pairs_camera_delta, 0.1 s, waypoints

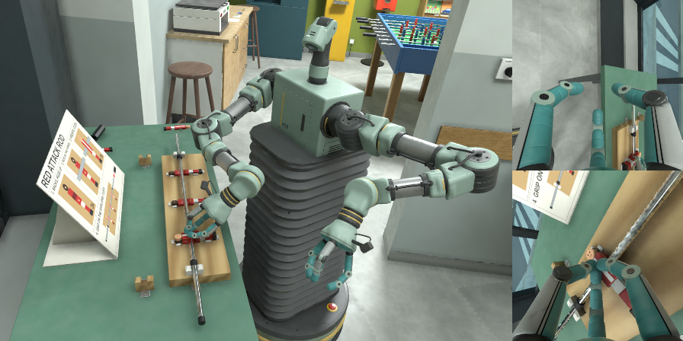R -196 183 1215, -74 64 21, 64 56 53, 1, tips 0 -10 148, 9 1 146, -7 1 146. L 153 262 984, -49 86 -13, -39 -34 -86, 49, tips 0 32 147, 28 -16 147, -28 -16 147. Base. Camera 1695, 6 -85 -53

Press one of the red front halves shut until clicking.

R: position x=-2 y=+13 z=+10 rotation rx=+0.3 ry=+0.4 rz=-0.3 grip=-1 thumb thumb_x=+0 thumb_y=+5 thumb_z=-3 index index_x=-4 index_y=+1 index_z=-1 middle middle_x=+4 middle_y=+1 middle_z=-1 | L: position x=-1 y=+0 z=+0 rotation rx=+0.1 ry=+0.3 rz=+0.0 grip=+1 thumb thumb_x=+0 thumb_y=+0 thumb_z=+0 index index_x=+1 index_y=+0 index_z=+0 middle middle_x=-1 middle_y=+0 middle_z=+0 | base forward=+0 left=+0 turn_left=+0.0
